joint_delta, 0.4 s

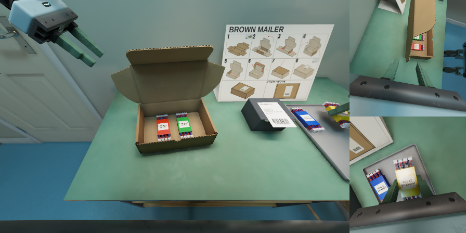R joints 111 83 -69 83 85 -79 11, 522 -619 56, 30 -5 -95, -19 -98 -1, 46. L joints 135 49 -72 85 123 -92 -44, 551 214 250, 0 -59 -81, -100 -2 1, 46. Torso joints 291. Base. Head 0 50. Camera 226 0 388, 65 0 -76, 0 -100 0

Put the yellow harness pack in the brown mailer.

R529485544616494415583494 B500500500
